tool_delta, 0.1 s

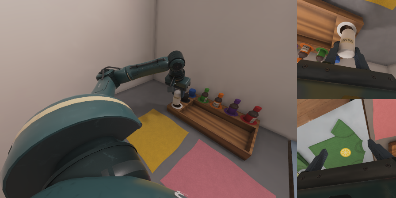R 390 161 -148, 0 100 0, -56 0 83, 110. L 164 297 466, 27 92 30, -75 0 67, 42. Base. Camera 422, 0 58 81, 100 0 0

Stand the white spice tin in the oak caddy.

R500500499 L500494506501500501494
